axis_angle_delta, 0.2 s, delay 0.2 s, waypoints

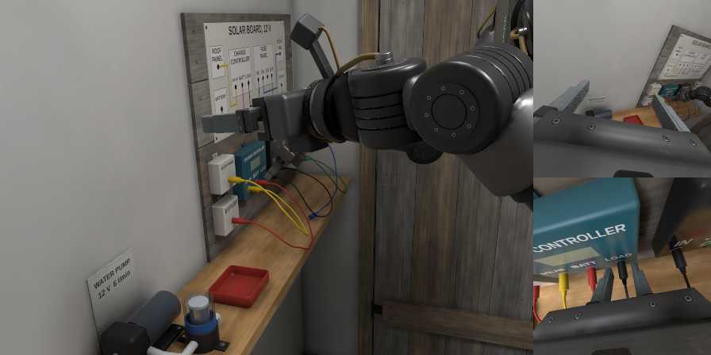R 684 -220 145, 66 0 -75, 1 -100 0, 32. L 449 430 447, 90 -41 -15, -41 -91 -1, 110. Base. Camera 210 959 553, 36 -88 -31, -93 -36 -6

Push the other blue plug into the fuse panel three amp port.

right position: -3.5 -1.9 3.3; rotation: -0.01 -0.65 0.76 5.0
left position: -0.1 0.0 0.0
base: 0.0 0.0 0.0
